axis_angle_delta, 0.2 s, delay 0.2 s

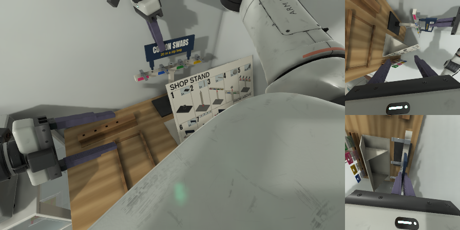R 551 -429 316, -9 -29 -95, 96 -29 0, 7. L 394 -94 251, -11 -92 -38, 24 -39 89, 85. Base. Head -46 50. Camera 124 -55 574, 45 -46 -76, -72 -70 0

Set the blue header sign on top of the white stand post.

right position: 0.1 0.0 -0.2; rotation: -0.73 -0.13 -0.67 0.4; gripper: 0.0
left position: 0.0 0.0 0.0; rotation: -0.95 -0.05 -0.31 0.1
base: 0.0 0.0 0.0
